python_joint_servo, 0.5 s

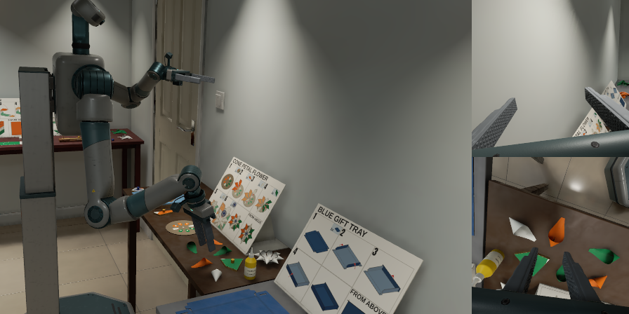R joints -2 13 39 117 -156 109 139, 404 -513 81, 28 2 -96, -22 97 -4, 47. L joints 59 47 -45 139 41 -47 -136, 586 59 593, 66 -75 -7, -75 -66 3, 128. Torso joints 833. Camera -121 -1799 758, 42 87 -25, 91 -41 7
right.servo_j([-0.043, 0.222, 0.685, 2.049, -2.721, 1.905, 2.431])
right.gripper.move(0.047)
left.servo_j([1.027, 0.827, -0.783, 2.418, 0.707, -0.818, -2.370])
left.gripper.move(0.128)
torso.move(0.833)

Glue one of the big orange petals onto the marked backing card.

right.servo_j([-0.078, 0.242, 0.606, 2.021, -2.747, 1.870, 2.680])
left.servo_j([1.027, 0.828, -0.783, 2.417, 0.708, -0.817, -2.370])
